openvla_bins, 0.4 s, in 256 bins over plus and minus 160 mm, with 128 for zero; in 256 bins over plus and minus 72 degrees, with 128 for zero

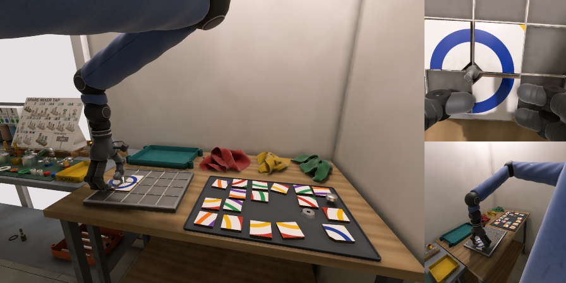R -372 155 728, 1 96 30, -14 29 -95, 46, tips 0 -35 159, 15 33 160, -15 33 160. Base. Camera 390, -1 -96 -29

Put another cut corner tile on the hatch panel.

128 132 129 128 128 128 52 128 128 128 128 128 128 128 128 128 128 128 128
